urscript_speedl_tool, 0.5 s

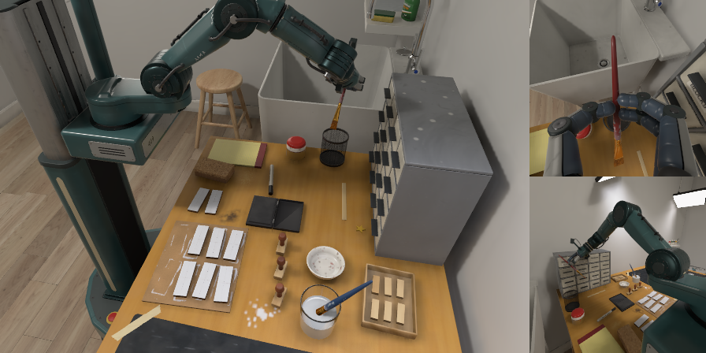R 225 471 916, 31 62 72, 92 0 -39, 2, tips 0 -10 108, 10 7 109, -10 7 109. Camera 746, 0 66 75, 100 0 0

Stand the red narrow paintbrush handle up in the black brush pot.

speedl(in_tool([0.012, 0.011, 0.126, -0.49, 0.44, 0.29]), a=5)
rq_move(254)
set_thumb([0.000, 0.000, 0.000])
set_index([0.000, 0.000, 0.000])
set_middle([0.000, 0.000, 0.000])
